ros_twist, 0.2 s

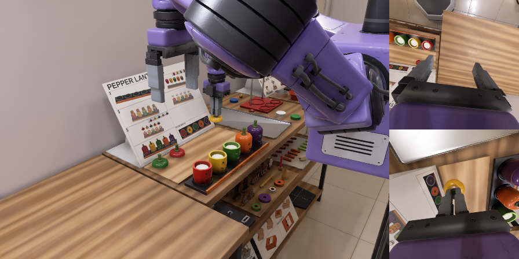R 546 -238 901, 0 0 -100, -99 14 0, 10. L 383 259 1153, 0 0 -100, 13 99 0, 94. Base. Camera 31 760 1341, 48 -77 -42, -86 -52 -2

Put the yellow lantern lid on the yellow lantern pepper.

right_twist: {linear: {x: -0.099, y: 0.180, z: 0.047}, angular: {x: 0.00, y: 0.00, z: 0.00}}
right_gripper: {position: 0.008}
left_twist: {linear: {x: 0.000, y: 0.000, z: 0.000}, angular: {x: 0.00, y: 0.00, z: 0.00}}
left_gripper: {position: 0.094}
cmd_vel: {linear: {x: 0.000, y: 0.000}, angular: {z: 0.00}}
